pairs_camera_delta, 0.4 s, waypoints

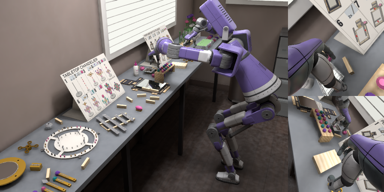R 371 -389 2266, 3 89 45, -96 15 -25, 39, tips 15 10 116, 15 84 117, 6 43 74, -10 40 66. L 82 -250 2207, 3 89 45, 65 32 -69, 50, tips 15 -3 125, 15 -91 126, 6 -44 74, -10 -40 66. Base. Camera 827, -3 -89 -45

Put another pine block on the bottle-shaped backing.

R: thumb thumb_x=+0 thumb_y=+0 thumb_z=+0 index index_x=+0 index_y=+0 index_z=-1 middle middle_x=+0 middle_y=+0 middle_z=+0 ring ring_x=+0 ring_y=+0 ring_z=+0 | L: position x=+4 y=+16 z=+42 grip=+1 thumb thumb_x=+0 thumb_y=+0 thumb_z=+0 index index_x=+0 index_y=+0 index_z=+0 middle middle_x=+0 middle_y=+0 middle_z=+0 ring ring_x=+0 ring_y=+0 ring_z=+0 | base forward=+0 left=+0 turn_left=+0.0
